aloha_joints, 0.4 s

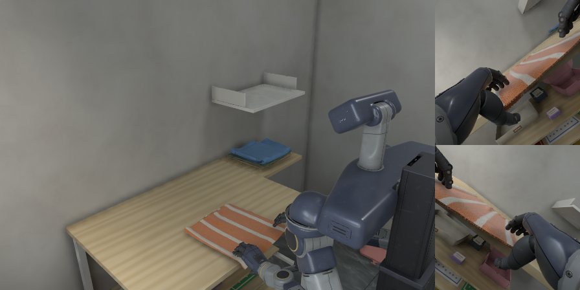R joints -9 -39 -1 120 67 -4 -69, 386 -121 809, 65 16 -74, 72 18 67, 69, tips 15 5 125, 21 89 126, 4 89 125, -12 90 122, -27 92 108. L joints -26 -37 1 117 96 10 -94, 385 100 799, 65 -16 -74, -72 18 -67, 70, tips 15 -5 124, 21 -89 126, 4 -90 125, -13 -89 122, -28 -91 109. Torso joints 517. Base. Camera -323 919 1735, 66 -64 -39, -70 -71 -3
[-0.445, -0.650, 0.015, 2.043, 1.679, 0.183, -1.633, 0.73, 0.015, -0.005, 0.124, 0.021, -0.089, 0.126, 0.004, -0.090, 0.125, -0.013, -0.089, 0.122, -0.028, -0.091, 0.109, -0.157, -0.679, -0.024, 2.087, 1.174, -0.076, -1.204, 0.72, 0.015, 0.005, 0.125, 0.021, 0.089, 0.126, 0.004, 0.089, 0.125, -0.012, 0.090, 0.122, -0.027, 0.092, 0.108, 0.517, 0.000, 0.000, 0.000]

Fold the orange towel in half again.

[-0.528, -0.588, 0.080, 2.019, 1.890, 0.213, -1.809, 0.72, 0.015, -0.005, 0.125, 0.021, -0.089, 0.126, 0.004, -0.089, 0.125, -0.013, -0.090, 0.122, -0.027, -0.091, 0.109, -0.219, -0.644, 0.021, 2.044, 1.202, -0.052, -1.200, 0.72, 0.015, 0.004, 0.125, 0.021, 0.089, 0.126, 0.004, 0.089, 0.125, -0.012, 0.090, 0.122, -0.027, 0.092, 0.108, 0.517, 0.000, 0.000, 0.000]
